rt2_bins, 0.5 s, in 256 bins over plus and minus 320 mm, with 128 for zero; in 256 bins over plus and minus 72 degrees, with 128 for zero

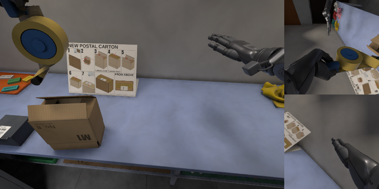R 557 -302 1113, 56 16 -82, 79 21 58, 30, tips 55 104 74, 27 144 96, 4 154 102, -17 145 98, -39 121 88. L 473 263 1316, 76 -1 -65, 0 100 -1, 17, tips 15 -30 125, 21 -62 125, 5 -62 125, -13 -60 121, -28 -59 109. Base. Head -2 37. Camera 109 -8 1361, 75 -2 -66, -3 -100 0

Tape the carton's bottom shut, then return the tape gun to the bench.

0 129 130 128 128 128 128 176 128 128 128 128 128 128 128 128 128 128 128 128 128 128 128 129 130 127 128 128 128 251 128 128 128 128 128 128 128 128 128 128 128 128 128 128 128 126 123 130 128 128
